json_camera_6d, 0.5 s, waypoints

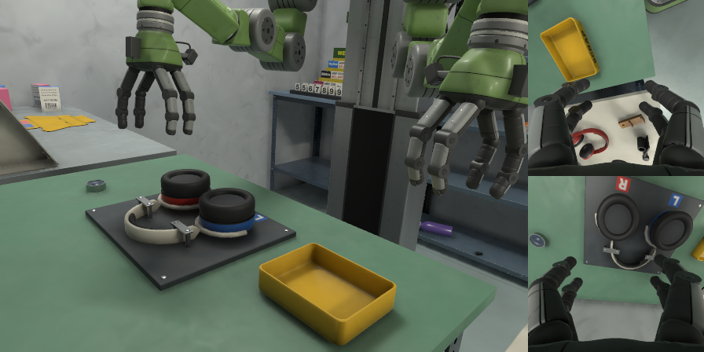R -190 -91 664, -6 98 17, 82 15 -56, 111, tips 18 -64 147, 18 63 148, -18 63 148, -18 -63 148. L 233 5 460, -16 96 22, 92 7 39, 78, tips 18 48 147, 18 -45 147, -18 -45 147, -18 45 147. Base. Camera 1152, 3 -95 -32
{"right": {"position": [-0.190, -0.091, 0.664], "rotation": [0.575, -0.102, 0.812, 0.816, 0.146, -0.560], "gripper": 0.111, "thumb": [0.018, -0.064, 0.147], "index": [0.018, 0.063, 0.148], "middle": [-0.018, 0.063, 0.148], "ring": [-0.018, -0.063, 0.148]}, "left": {"position": [0.233, 0.005, 0.460], "rotation": [-0.362, -0.266, 0.893, 0.918, 0.066, 0.392], "gripper": 0.078, "thumb": [0.018, 0.048, 0.147], "index": [0.018, -0.045, 0.147], "middle": [-0.018, -0.045, 0.147], "ring": [-0.018, 0.045, 0.147]}, "base": [0.000, 0.000, 0.000]}

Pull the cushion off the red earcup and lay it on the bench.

{"right": {"position": [-0.175, -0.086, 0.681], "rotation": [-0.318, -0.158, 0.935, 0.943, 0.046, 0.329], "gripper": 0.115, "thumb": [0.018, -0.066, 0.146], "index": [0.018, 0.066, 0.147], "middle": [-0.018, 0.066, 0.147], "ring": [-0.018, -0.066, 0.147]}, "left": {"position": [0.182, -0.007, 0.473], "rotation": [0.405, -0.103, 0.909, 0.900, 0.220, -0.376], "gripper": 0.070, "thumb": [0.018, 0.043, 0.147], "index": [0.018, -0.043, 0.147], "middle": [-0.018, -0.043, 0.147], "ring": [-0.018, 0.043, 0.147]}, "base": [0.000, 0.000, 0.000]}
